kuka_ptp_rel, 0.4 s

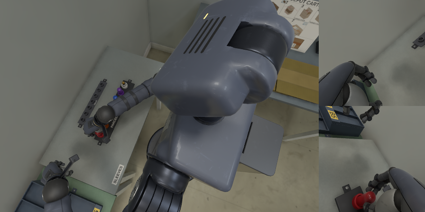R joints 31 -1 -63 89 11 -70 27, 453 152 937, 0 0 -100, 77 64 0, 19, tips 15 30 124, 24 63 125, 7 64 125, -10 41 57, -21 41 52. L joints 11 76 -33 121 39 -53 50, 458 353 1009, 0 0 -100, -100 0 0, 36, tips 15 -21 124, 24 -72 125, 7 -73 126, -10 -41 65, -21 -39 60. Torso joints 854. Base. Camera 96 153 1777, 14 -31 -94, -90 -44 0

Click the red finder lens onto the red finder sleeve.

R: PTP_REL {A1 0.32, A2 0.46, A3 -0.87, A4 -0.74, A5 0.29, A6 1.17, A7 0.69}
R: GRIP(4.8)
R: SET_thumb({thumb_x -1.9, thumb_y -9.7, thumb_z 2.2})
R: SET_index({index_x 0.8, index_y 4.8, index_z 1.5})
R: SET_middle({middle_x 0.3, middle_y 4.4, middle_z 1.7})
R: SET_ring({ring_x -0.9, ring_y 0.7, ring_z -0.4})
L: PTP_REL {A1 0.65, A2 0.17, A3 0.27, A4 0.51, A5 0.77, A6 -0.85, A7 -0.20}
L: GRIP(35.8)
